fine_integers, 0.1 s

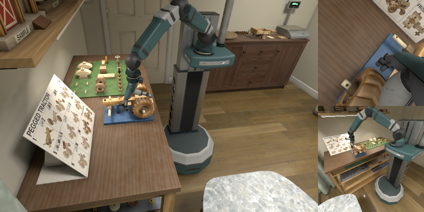R 392 -464 950, 3 58 -81, -1 -81 -58, 96, tips 15 -27 114, 21 121 114, 4 122 116. Base. Camera 1228 -550 1560, -78 18 -59, 19 98 4
39152,-46416,94987,-25223,302,-345,9600,1497,-2658,11426,2099,12102,11418,402,12169,11559,0,0,0

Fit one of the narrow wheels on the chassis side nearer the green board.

38918,-48366,97903,-25266,515,-436,9600,1560,-2731,11365,2099,12111,11397,405,12148,11566,-10,0,6
